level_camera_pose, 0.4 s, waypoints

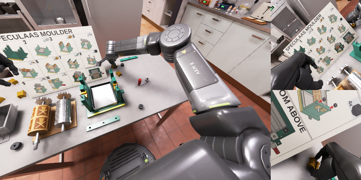R -133 449 558, 25 94 21, -66 0 75, 11, tips 15 27 124, 15 63 126, 7 44 68, -9 40 60, -21 39 54. L -419 252 222, 0 100 0, 22 0 -97, 22, tips 15 -21 124, 15 -73 125, 7 -43 74, -10 -40 66, -22 -39 59. Base. Camera 1265, 5 80 60, 100 -6 0
R467612389525594521434500575011t500500500i500500500m500500500r500500500l500500500 L395563306500600500522500403022t500500500i500500500m500500500r500500500l500500500 B500500500

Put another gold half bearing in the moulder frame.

R467607390525594522433501574000t501508498i501493498m500500497r499503498l500500499
